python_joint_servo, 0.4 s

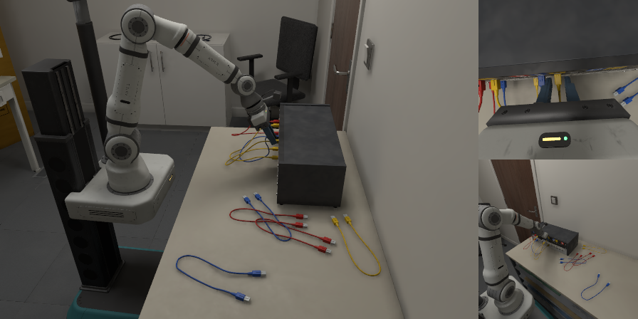R joints -18 10 119 -18 24 30, 563 131 121, 47 2 -88, 5 -100 0, 24. Torso joints 370. Base. Camera 629 -1067 745, -13 85 -51, 99 15 -1
arm.servo_j([-0.308, 0.182, 2.085, -0.313, 0.416, 0.520])
arm.gripper.move(0.024)
torso.move(0.370)
base.move(0.000, 0.000, 0.000)

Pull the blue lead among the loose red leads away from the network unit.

arm.servo_j([-0.215, 0.093, 2.084, -0.022, 0.528, 0.022])
arm.gripper.move(0.020)
